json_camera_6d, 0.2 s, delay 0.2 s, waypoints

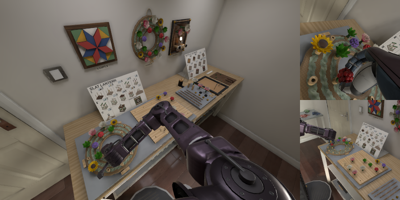R -224 313 566, -1 72 70, -78 -44 45, 32, tips 13 17 104, 20 61 105, 5 61 105, -8 35 49, -18 34 44. Base. Head -26 44. Camera 709, 0 -72 -70
{"arm": {"position": [-0.224, 0.313, 0.566], "rotation": [-0.629, 0.539, -0.560, -0.777, -0.442, 0.448], "gripper": 0.032, "thumb": [0.013, 0.017, 0.104], "index": [0.020, 0.061, 0.105], "middle": [0.005, 0.061, 0.105], "ring": [-0.008, 0.035, 0.049], "little": [-0.018, 0.034, 0.044]}, "base": [0.000, 0.000, 0.000], "head": [-0.452, 0.768]}

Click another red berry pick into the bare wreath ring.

{"arm": {"position": [-0.225, 0.322, 0.573], "rotation": [-0.622, 0.546, -0.562, -0.783, -0.435, 0.444], "gripper": 0.014, "thumb": [0.017, 0.058, 0.085], "index": [0.017, 0.039, 0.098], "middle": [0.004, 0.041, 0.097], "ring": [-0.009, 0.036, 0.048], "little": [-0.018, 0.035, 0.043]}, "base": [0.000, 0.000, 0.000], "head": [-0.440, 0.767]}
